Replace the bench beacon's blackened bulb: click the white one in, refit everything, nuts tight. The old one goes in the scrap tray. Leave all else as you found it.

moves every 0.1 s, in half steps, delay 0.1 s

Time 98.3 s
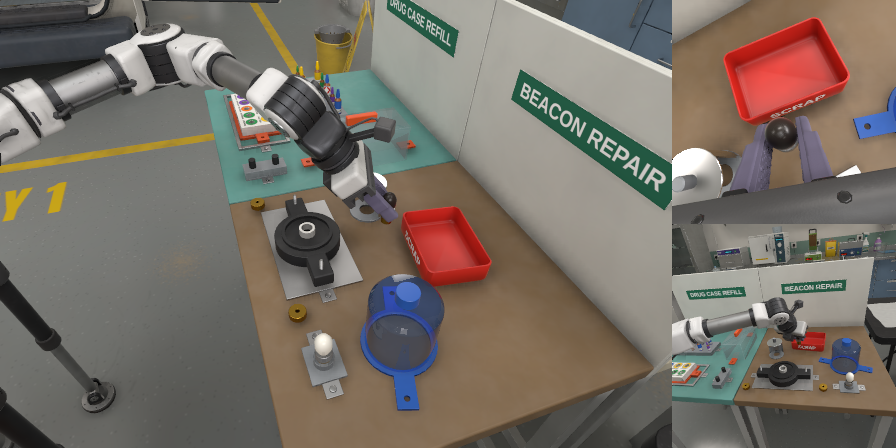C542 R525611381563578501501500400023e422572443

R596502491
R588504492500502498500
R563514495
R537522497
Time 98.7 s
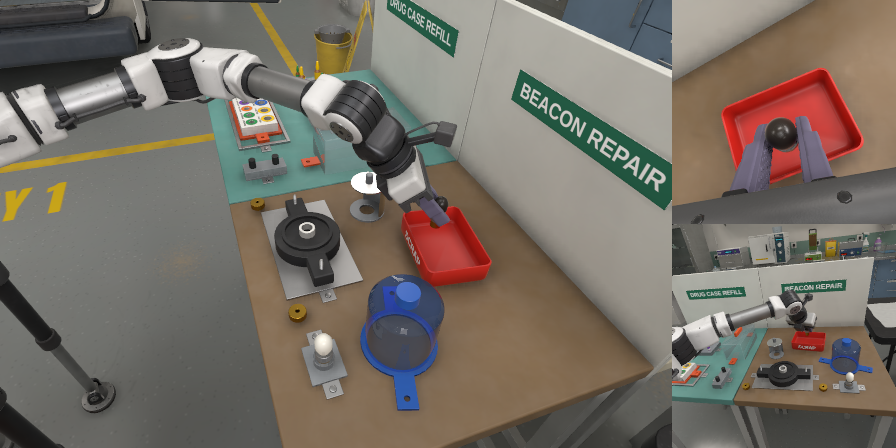C542 R545612379563578500500500400023e433574431

R516518500
hold
hold
hold
R500520500
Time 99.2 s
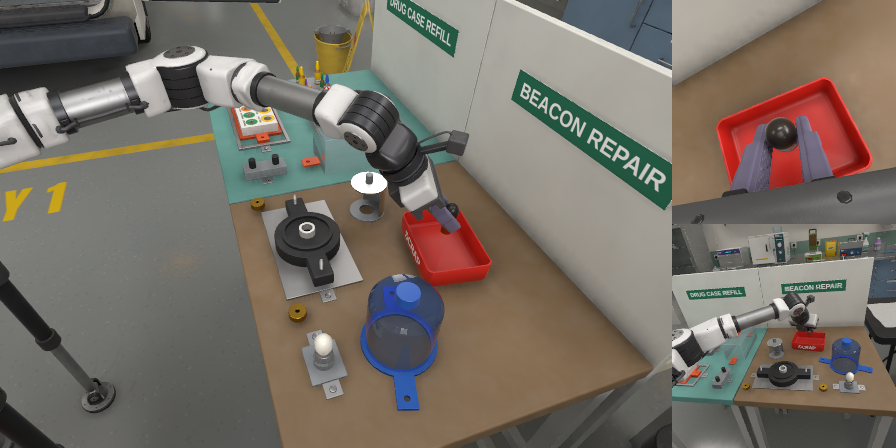C542 R548615379563577500500500400023e435576427

R500540500
R500550500
R500546500
R500536500
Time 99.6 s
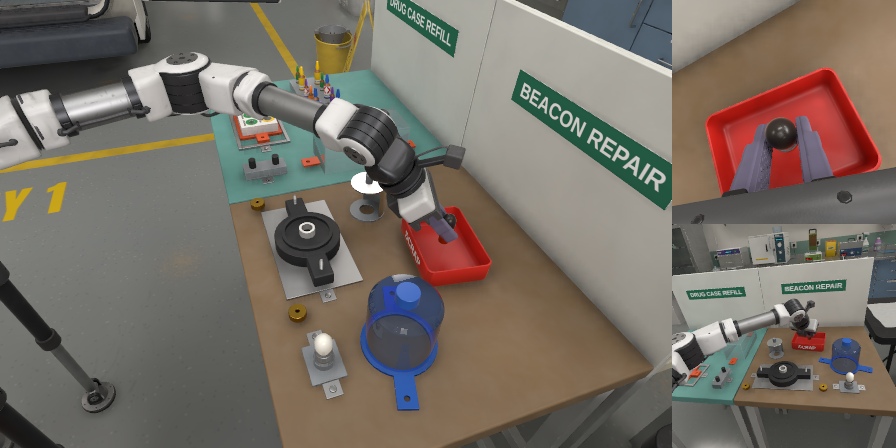C542 R548621379563577500500500400023e435579428

R500524500500500502519
R500512500
hold
hold
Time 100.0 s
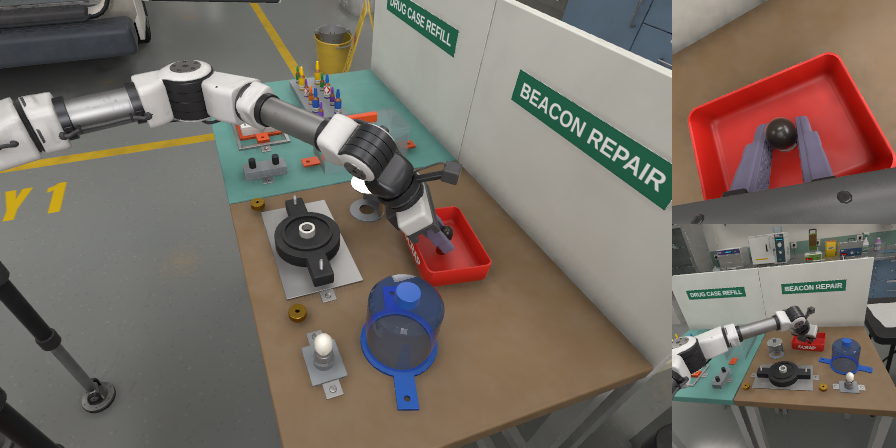C542 R548627379563578500500500400023e435582428

hold
hold
hold
hold
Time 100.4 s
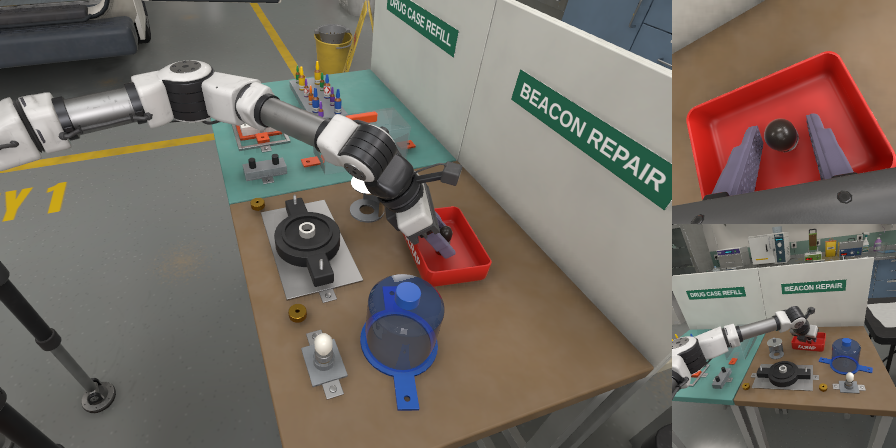C542 R548627379563578500500500400042e435582428

hold
hold
hold
R492476501
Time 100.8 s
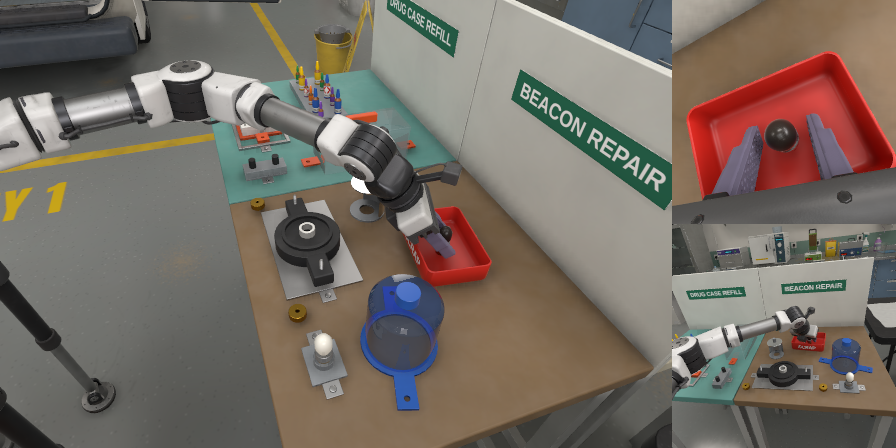C542 R548627379563578500500500400042e435582428

R482450501
R470424500
R461414492500502500503
R447424474500506500500
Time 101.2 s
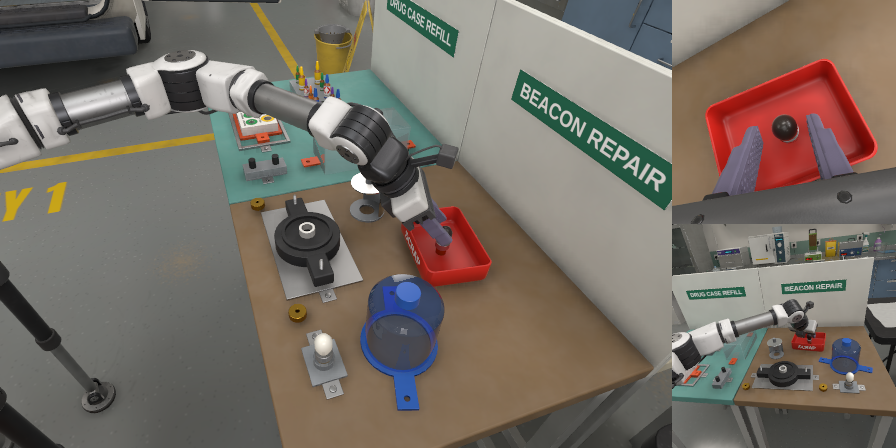C542 R544618379563578500500500400042e434577430

R432446452500512500500
R422470437500516500500
R419484426500518500500
R420492422500518500500
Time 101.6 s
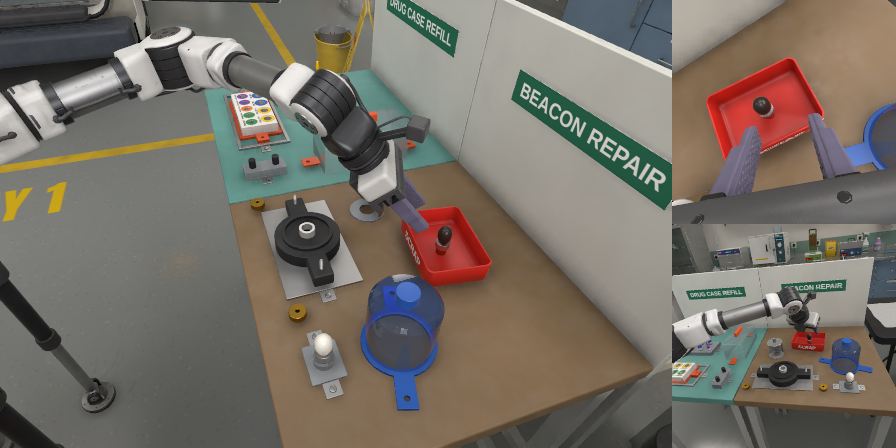C542 R530605370563577495492500400045e429570435

R418496422498518500500
R418502424498518500500
R418508424500518500500
R420516424500516500500
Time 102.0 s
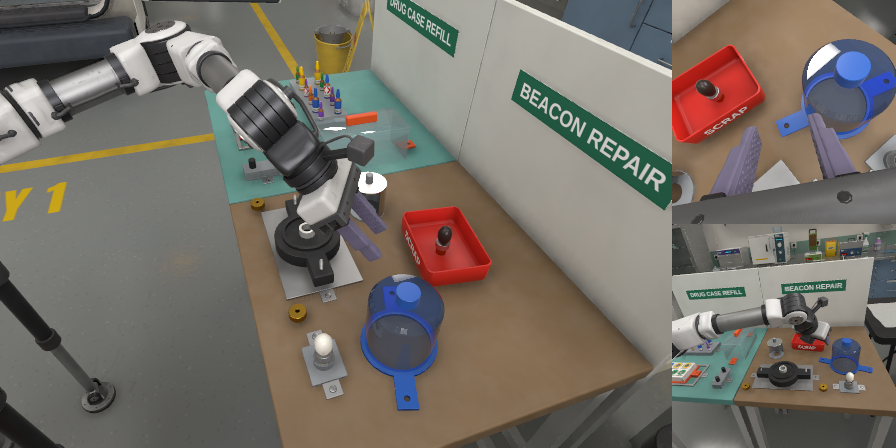C542 R513604354563577486479500402045e428569437

R420524424500514500500
R423532429500514500500
R429536433500512500500
R443530448498510500500
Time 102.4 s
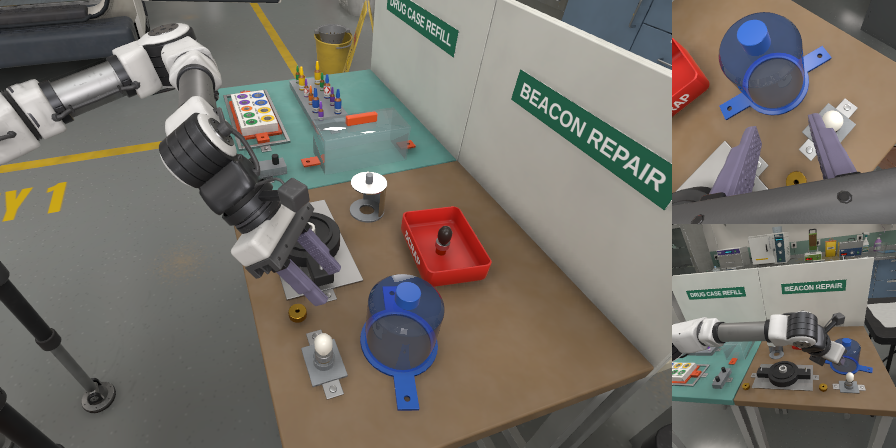C542 R496608338562576480468500405045e430569434

R459522462
R480512481500504500500
hold
R500500500
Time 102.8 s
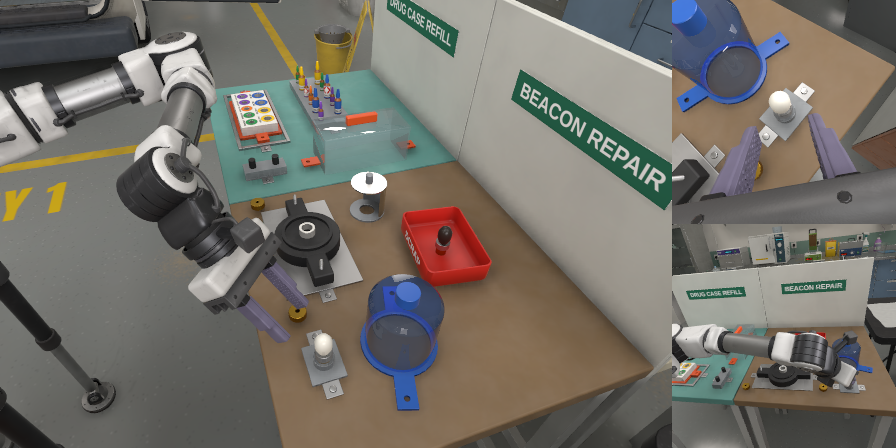C542 R487613329561576476464500407045e432571431

hold
R502502500
R515516496
R529532492
R540546489e515520480
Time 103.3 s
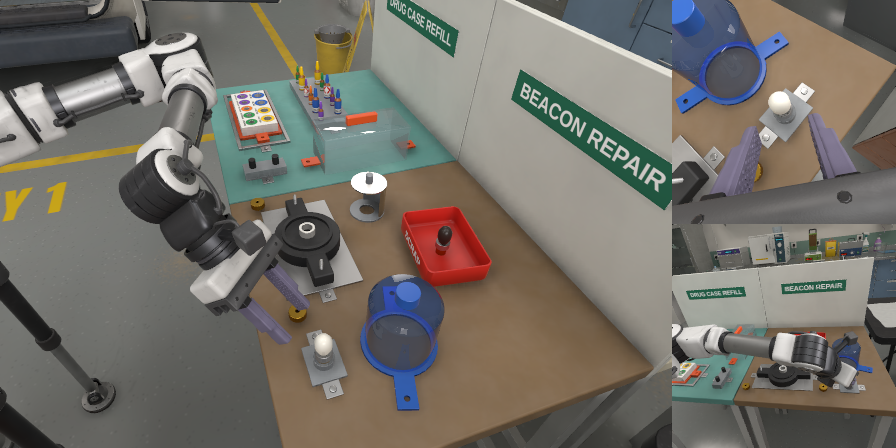C542 R488615329561576476463500407045e433572430

R542550488e515522480
R534542489
R523528491
R513514496
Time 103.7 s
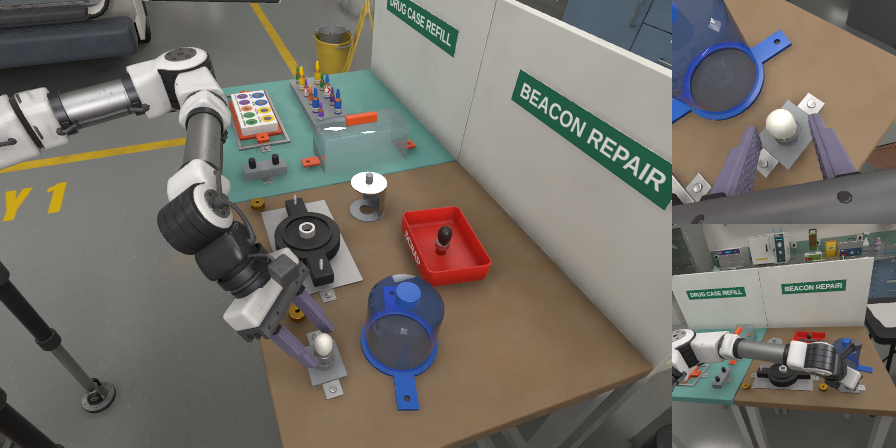C542 R496624326561576476463500407045e436577427

hold
hold
R498500500500500500473
R500500500
hold
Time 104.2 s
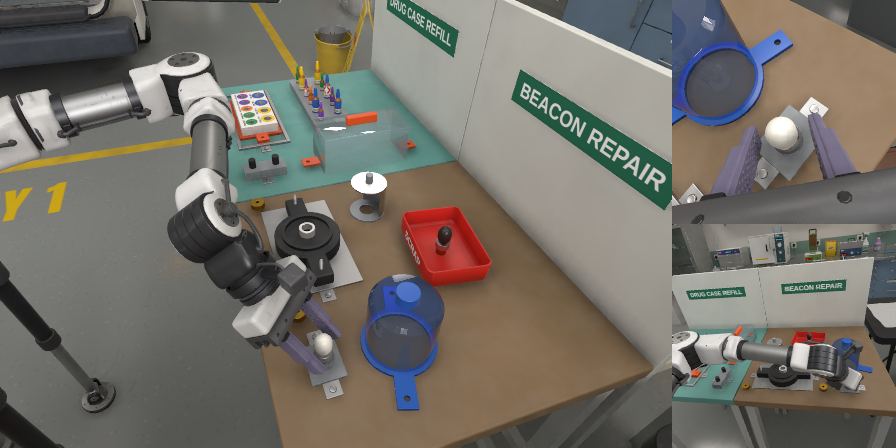C542 R498626326561576476463500407045e436578426

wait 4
R500500500500500500492
hold
hold
R500484500
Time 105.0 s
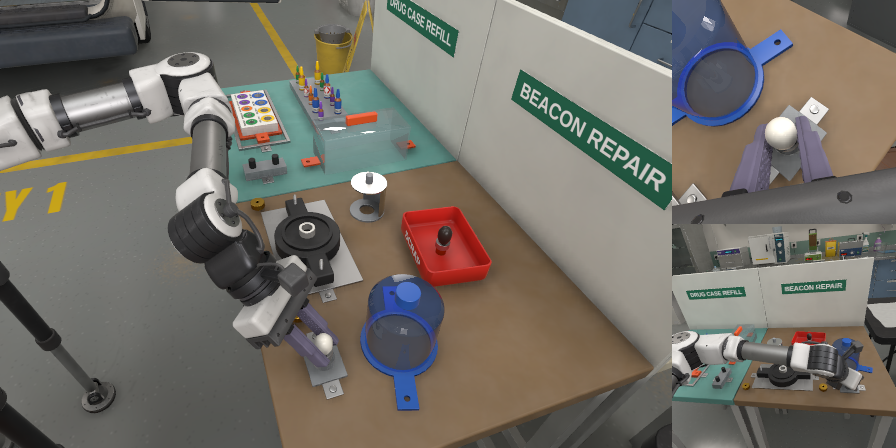C542 R498626326561576476463500407023e436578426

R500466500
R500448502
R499438508500498500500
R495442538500492500500
